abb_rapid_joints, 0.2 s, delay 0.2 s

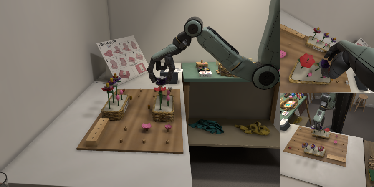R joints -34 3 129 -10 -93 12, 480 251 948, 5 1 -100, 95 32 5, 43, tips 19 25 148, 31 88 150, 8 87 150, -14 49 78. Torso joints 664. Base. Camera -197 1060 1261, 67 -66 -34, -72 -70 -4
MoveAbsJ [-34.3,2.5,129.1,-10.0,-92.7,11.5], vmax, fine, tool0;
g_MoveTo 43.3;
Set_thumb [18.7,25.0,148.4];
Set_index [31.1,87.6,150.4];
Set_middle [8.4,87.3,149.9];
Set_ring [-13.6,48.9,77.9];
Set_torso [663.5];
Set_base [0.0,0.0,0.0];

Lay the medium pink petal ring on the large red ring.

MoveAbsJ [-35.6,5.9,131.4,-8.5,-98.0,8.8], vmax, fine, tool0;
Set_thumb [19.6,24.9,148.4];
Set_index [31.0,87.8,150.4];
Set_middle [8.4,87.4,149.9];
Set_ring [-13.6,47.9,79.6];
Set_base [0.3,0.0,0.0];
